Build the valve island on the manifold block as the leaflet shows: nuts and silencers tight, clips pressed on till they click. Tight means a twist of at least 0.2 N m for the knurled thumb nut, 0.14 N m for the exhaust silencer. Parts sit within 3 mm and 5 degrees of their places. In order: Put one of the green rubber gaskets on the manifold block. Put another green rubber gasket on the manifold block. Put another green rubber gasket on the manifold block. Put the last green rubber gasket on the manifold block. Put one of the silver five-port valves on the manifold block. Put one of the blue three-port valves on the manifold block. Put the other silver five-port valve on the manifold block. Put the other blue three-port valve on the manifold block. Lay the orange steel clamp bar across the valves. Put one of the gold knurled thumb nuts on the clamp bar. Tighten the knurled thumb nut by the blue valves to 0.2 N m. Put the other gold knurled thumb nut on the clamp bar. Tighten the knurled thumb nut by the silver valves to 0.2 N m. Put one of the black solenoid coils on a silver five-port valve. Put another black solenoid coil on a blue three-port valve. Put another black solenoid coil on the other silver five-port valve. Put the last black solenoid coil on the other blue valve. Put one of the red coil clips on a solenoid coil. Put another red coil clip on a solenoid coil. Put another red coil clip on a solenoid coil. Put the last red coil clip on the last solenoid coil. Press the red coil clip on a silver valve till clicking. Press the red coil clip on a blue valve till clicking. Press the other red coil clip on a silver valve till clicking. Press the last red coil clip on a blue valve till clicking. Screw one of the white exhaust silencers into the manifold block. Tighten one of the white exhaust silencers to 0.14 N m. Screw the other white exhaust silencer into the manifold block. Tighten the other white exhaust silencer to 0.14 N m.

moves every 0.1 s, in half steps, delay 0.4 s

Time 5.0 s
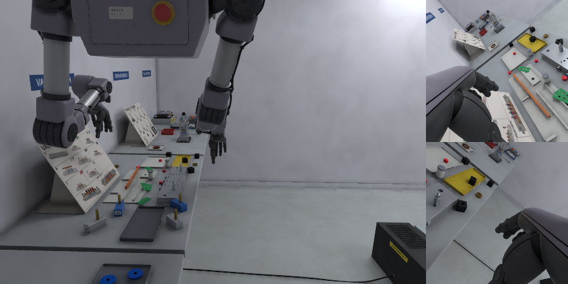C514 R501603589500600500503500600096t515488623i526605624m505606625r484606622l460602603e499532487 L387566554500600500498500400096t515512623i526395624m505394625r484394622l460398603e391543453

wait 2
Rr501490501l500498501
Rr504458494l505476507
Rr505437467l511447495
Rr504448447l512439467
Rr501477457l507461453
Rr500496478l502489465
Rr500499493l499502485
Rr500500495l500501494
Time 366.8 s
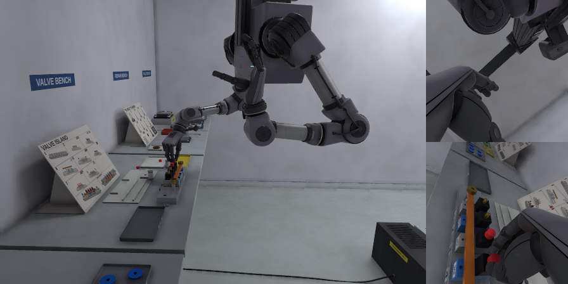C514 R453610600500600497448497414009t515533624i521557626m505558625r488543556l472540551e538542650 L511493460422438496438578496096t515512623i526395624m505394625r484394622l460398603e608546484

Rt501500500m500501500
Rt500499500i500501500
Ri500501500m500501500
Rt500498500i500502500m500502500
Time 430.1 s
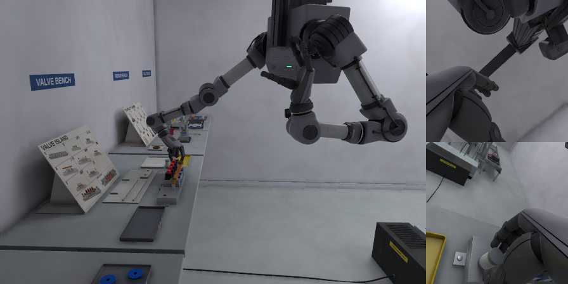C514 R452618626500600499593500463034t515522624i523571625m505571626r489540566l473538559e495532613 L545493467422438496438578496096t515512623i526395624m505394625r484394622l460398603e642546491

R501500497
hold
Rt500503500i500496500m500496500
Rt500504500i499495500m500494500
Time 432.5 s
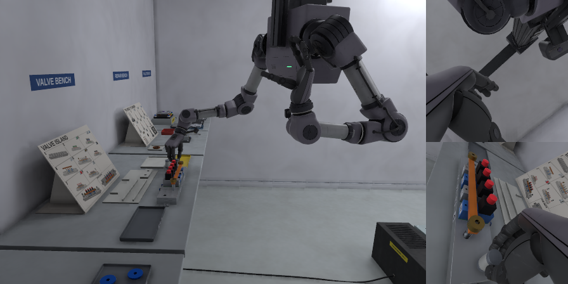C514 R453618626502600501437502423016t514529624i522562626m505559625r488541558l473539553e540547647 L545493467422438496438578496096t515512623i526395624m505394625r484394622l460398603e642546491

R502500495504608503500
R500498496503606501500
R500498496503606501500
R500498496503608501500t505515495r500501500l500501500
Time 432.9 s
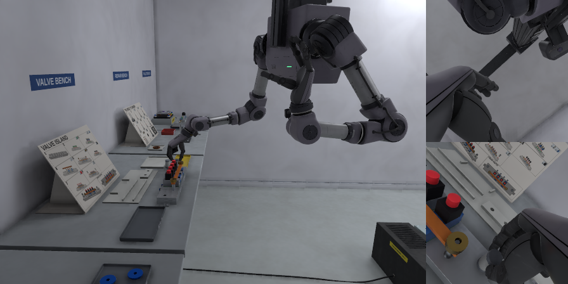C514 R453618627502600500401502488016t513529624i522562626m505559625r488542556l472540551e554553640 L545493467422438496438578496096t515512623i526395624m505394625r484394622l460398603e642546491

R497498495503606501500
R497498495503606501500
R497498495503604501500
R495498496502604499500
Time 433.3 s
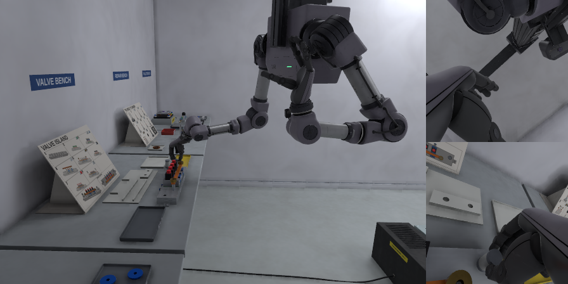C514 R453618627501600500422501562016t514530624i522563626m505559625r488542556l472540551e554560621 L545493467422438496438578496096t515512623i526395624m505394625r484394622l460398603e642546491

R495498496502604499500
R494496497502606499500
R495496498500606500500
R495496498500608500500
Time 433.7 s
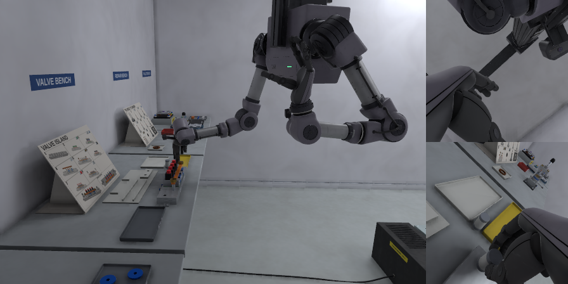C514 R454618627500600500490500600016t515530624i522562626m505559625r488543556l472541551e540560607 L545493467422438496438578496096t515512623i526395624m505394625r484394622l460398603e642546491

R496496500500602500500
R496496500499580498500
R496496502499558498500
R496496502500530500500t503515496i499489496m500495498
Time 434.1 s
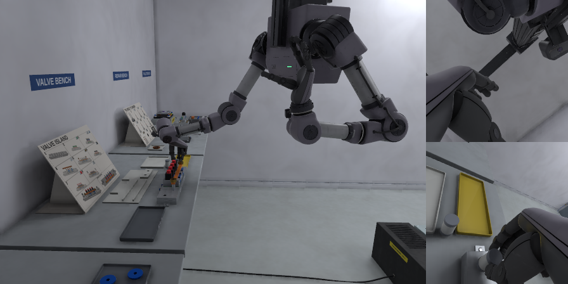C514 R454619626500600500565500576016t515530624i522563626m505559625r488543556l472541551e518552602 L545493467422438496438578496096t515512623i526395624m505394625r484394622l460398603e642546491

R496496502500510500500
Rt503514496
Rt502510497i499491497m500497499
Rt501507498i499494498m500498499
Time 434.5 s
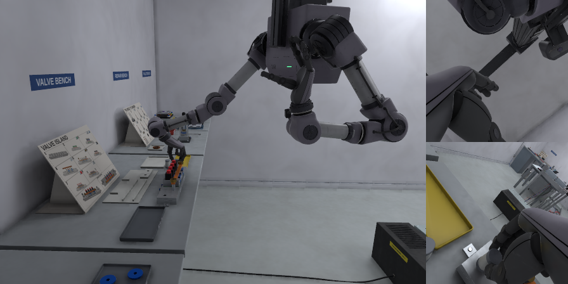C514 R453618626501600500595499532016t515530624i522563626m505559625r488543556l472541551e503541604 L545493467422438496438578496096t515512623i526395624m505394625r484394622l460398603e642546491

Rt500502500i500499500m500499500
Rt501500500i500501500m500501500
R496496502500496500500t500499500
R498498501500486500500
R499498503500464500500t500499500i500500499m500500499
R499500503500436500500t500496500i500503500m500503499
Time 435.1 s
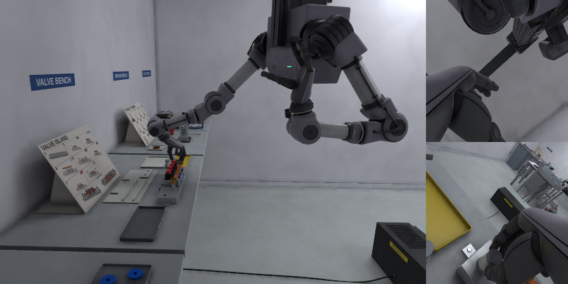C514 R453618626501600500595499531018t515529624i522563626m505559625r488543556l472541551e502540604 L545493467422438496438578496096t515512623i526395624m505394625r484394622l460398603e642546491

R498500501500414500500t500493500i501508499m500510499r500498504l500498503
R500500500500402500500t500494500m500511499r500499505l501498505
R502502499500396500500t500498500i500503499m500509499r500499505l501498506
R504502498500396500500m500502500r500499505l500499505
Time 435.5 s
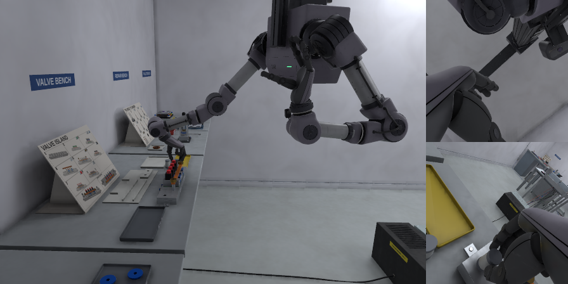C514 R453618626501600500590499544021t515528624i522565626m505561626r488543556l472541551e505543603 L545493467422438496438578496096t515512623i526395624m505394625r484394622l460398603e642546491

R502502499500394500500i500499500m500499501r500499505
R503502501498396501500m500498501r500499504l500500502
R503502501498394501500
R503502501498394501500
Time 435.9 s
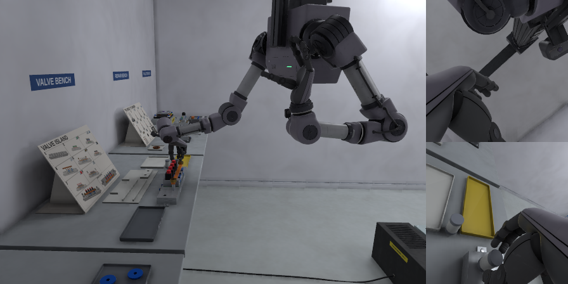C514 R453618626501600500540500592036t515522624i523572625m505573624r488542561l473538556e522554602 L545493467422438496438578496096t515512623i526395624m505394625r484394622l460398603e642546491

R500502500498394501500
R500502500496394502500
R500502500496396502500
R500502500496396500500
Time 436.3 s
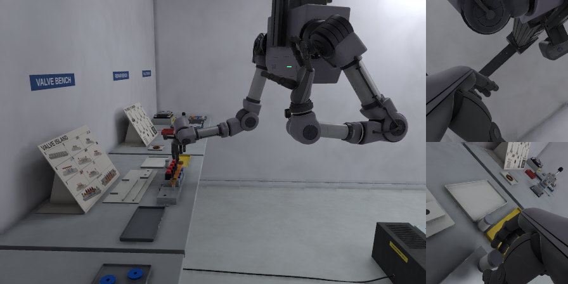C514 R453618626502600501462500592034t515522624i523572625m505572625r489540566l473538559e543561609 L545493467422438496438578496096t515512623i526395624m505394625r484394622l460398603e642546491

R501500502496396500500
R501500502496398500500
R500500500497400499500
R498500501497398499500
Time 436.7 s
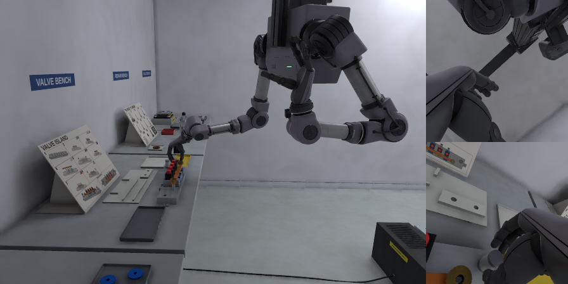C514 R453618626501600502407501536034t515522624i523572625m505571625r489540566l473538559e556559625 L545493467422438496438578496096t515512623i526395624m505394625r484394622l460398603e642546491

R498498501495398498500
R500498500494396497500
R497498499496396497500
R497498499496394497500
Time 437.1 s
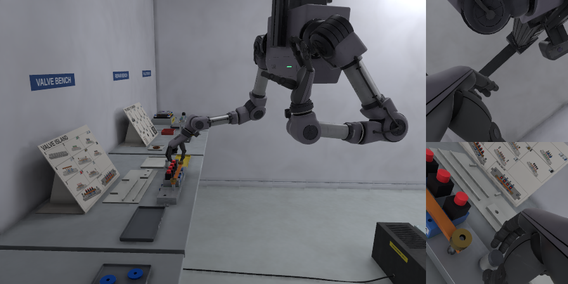C514 R453618626501600502408502460034t515522624i523572625m505571625r489540566l473538559e553552643 L545493467422438496438578496096t515512623i526395624m505394625r484394622l460398603e642546491

R499498498495396496500
R499498498498396496500
R501498497500396496500
R501498497500396496500
